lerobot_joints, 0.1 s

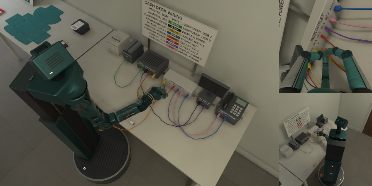R joints -36 5 103 63 -28 120, 453 391 85, 41 70 -58, -25 -53 -81, 2, tips 0 -2 146, 11 6 151, -11 6 151. Torso joints 594. Base. Camera 533 -392 1292, -17 50 -85, 96 28 -3
{"j1.pos": -36.2, "j2.pos": 5.0, "j3.pos": 103.4, "j4.pos": 63.5, "j5.pos": -28.5, "j6.pos": 119.5, "grip.pos": 1, "thumb_x.pos": 0.0, "thumb_y.pos": -1.6, "thumb_z.pos": 146.0, "index_x.pos": 11.2, "index_y.pos": 6.4, "index_z.pos": 150.8, "middle_x.pos": -11.0, "middle_y.pos": 6.4, "middle_z.pos": 151.0, "t1.pos": 594.5, "forward.pos": 0.0, "left.pos": 0.0, "turn_left.pos": 0.0}

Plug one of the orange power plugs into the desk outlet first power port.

{"j1.pos": -38.9, "j2.pos": 12.1, "j3.pos": 94.9, "j4.pos": 60.0, "j5.pos": -33.3, "j6.pos": 123.6, "grip.pos": 2, "thumb_x.pos": 0.0, "thumb_y.pos": -0.5, "thumb_z.pos": 145.6, "index_x.pos": -13.8, "index_y.pos": -3.5, "index_z.pos": 133.3, "middle_x.pos": 15.0, "middle_y.pos": -3.6, "middle_z.pos": 133.0, "t1.pos": 594.4, "forward.pos": 0.0, "left.pos": 0.0, "turn_left.pos": 0.0}
